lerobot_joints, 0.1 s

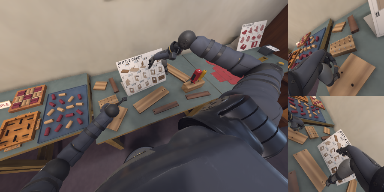R joints 16 80 -11 116 84 -62 -1, 471 -361 316, 0 0 -100, 88 48 0, 96, tips 15 -12 123, 21 106 124, 4 106 125, -13 107 122, -28 104 102. L joints 34 12 -69 92 -2 -90 85, 493 8 64, 1 0 -100, -95 -31 -1, 0, tips 17 -36 106, 19 -55 107, 7 -44 66, -10 -42 59, -21 -41 54. Torso joints 821. Base. Head -31 56. Camera 111 -37 721, 48 -29 -83, -52 -85 0
{"right_j1.pos": 15.9, "right_j2.pos": 79.6, "right_j3.pos": -11.1, "right_j4.pos": 115.8, "right_j5.pos": 83.7, "right_j6.pos": -62.0, "right_j7.pos": -0.9, "right_grip.pos": 100, "right_thumb_x.pos": 15.0, "right_thumb_y.pos": -12.1, "right_thumb_z.pos": 123.1, "right_index_x.pos": 21.1, "right_index_y.pos": 105.7, "right_index_z.pos": 124.2, "right_middle_x.pos": 4.0, "right_middle_y.pos": 106.3, "right_middle_z.pos": 125.3, "right_ring_x.pos": -12.5, "right_ring_y.pos": 106.7, "right_ring_z.pos": 121.6, "right_little_x.pos": -28.2, "right_little_y.pos": 104.4, "right_little_z.pos": 102.2, "left_j1.pos": 33.9, "left_j2.pos": 11.6, "left_j3.pos": -69.4, "left_j4.pos": 91.7, "left_j5.pos": -1.9, "left_j6.pos": -90.3, "left_j7.pos": 84.5, "left_grip.pos": 0, "left_thumb_x.pos": 17.2, "left_thumb_y.pos": -36.4, "left_thumb_z.pos": 106.1, "left_index_x.pos": 18.8, "left_index_y.pos": -55.1, "left_index_z.pos": 107.3, "left_middle_x.pos": 6.7, "left_middle_y.pos": -44.1, "left_middle_z.pos": 66.4, "left_ring_x.pos": -10.2, "left_ring_y.pos": -41.8, "left_ring_z.pos": 58.9, "left_little_x.pos": -21.4, "left_little_y.pos": -40.5, "left_little_z.pos": 53.5, "t1.pos": 821.5, "forward.pos": 0.0, "left.pos": 0.0, "turn_left.pos": 0.0, "pan.pos": -31.4, "tilt.pos": 55.8}

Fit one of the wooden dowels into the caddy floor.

{"right_j1.pos": 16.0, "right_j2.pos": 79.5, "right_j3.pos": -11.1, "right_j4.pos": 115.8, "right_j5.pos": 83.6, "right_j6.pos": -62.1, "right_j7.pos": -0.9, "right_grip.pos": 100, "right_thumb_x.pos": 14.9, "right_thumb_y.pos": -12.0, "right_thumb_z.pos": 123.1, "right_index_x.pos": 21.1, "right_index_y.pos": 105.6, "right_index_z.pos": 124.3, "right_middle_x.pos": 3.9, "right_middle_y.pos": 106.3, "right_middle_z.pos": 125.3, "right_ring_x.pos": -12.6, "right_ring_y.pos": 106.7, "right_ring_z.pos": 121.6, "right_little_x.pos": -28.2, "right_little_y.pos": 104.3, "right_little_z.pos": 102.2, "left_j1.pos": 31.6, "left_j2.pos": 12.1, "left_j3.pos": -73.1, "left_j4.pos": 95.2, "left_j5.pos": -3.1, "left_j6.pos": -89.4, "left_j7.pos": 84.0, "left_grip.pos": 0, "left_thumb_x.pos": 17.2, "left_thumb_y.pos": -37.4, "left_thumb_z.pos": 105.1, "left_index_x.pos": 18.8, "left_index_y.pos": -53.1, "left_index_z.pos": 106.3, "left_middle_x.pos": 6.7, "left_middle_y.pos": -44.1, "left_middle_z.pos": 65.4, "left_ring_x.pos": -10.4, "left_ring_y.pos": -42.2, "left_ring_z.pos": 57.6, "left_little_x.pos": -21.4, "left_little_y.pos": -40.6, "left_little_z.pos": 52.5, "t1.pos": 821.2, "forward.pos": 0.0, "left.pos": 0.0, "turn_left.pos": 0.0, "pan.pos": -31.4, "tilt.pos": 55.8}
